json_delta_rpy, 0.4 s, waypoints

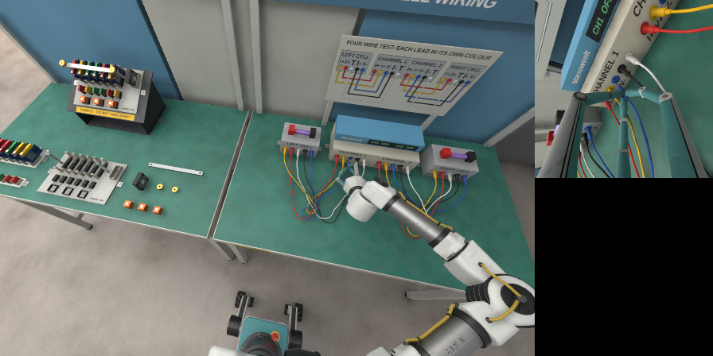R 794 -239 51, 84 -1 -55, -55 0 -84, 6, tips 0 -8 199, 8 4 199, -9 5 199. Base. Camera 232 5 889, 47 10 -88, 20 -98 -1

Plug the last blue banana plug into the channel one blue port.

{"arm": {"position": {"x": 1.6, "y": -3.6, "z": -1.1}, "rotation": {"roll": 0.4, "pitch": -1.2, "yaw": 0.1}, "grip": 0.00, "thumb": {"thumb_x": 0.0, "thumb_y": 1.0, "thumb_z": -0.3}, "index": {"index_x": -3.5, "index_y": -1.6, "index_z": -1.3}, "middle": {"middle_x": 3.1, "middle_y": -0.4, "middle_z": -0.9}}, "base": {"forward": 0.0, "left": -0.1, "turn_left": 0.0}}
